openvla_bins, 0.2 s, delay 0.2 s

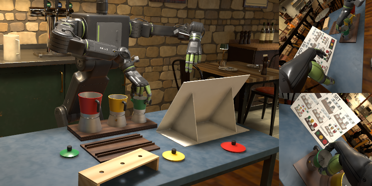R 1 31 1618, -6 96 26, 83 19 -53, 59, tips 14 10 125, 24 85 126, 6 84 125, -10 40 64, -21 39 58. L 255 -129 1782, -6 96 26, 18 -25 95, 86, tips 15 4 124, 24 -97 125, 6 -97 125, -10 -40 66, -21 -39 59. Base. Camera 567, 6 -96 -26

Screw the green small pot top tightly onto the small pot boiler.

128 128 128 123 203 147 116 128 128 128 128 128 128 128 128 128 128 128 127 128 128 127 128 128 128 128 128 128 227 128 128 128 128 128 128 128 128 128 128 128 128 128 128 128 128 128 128
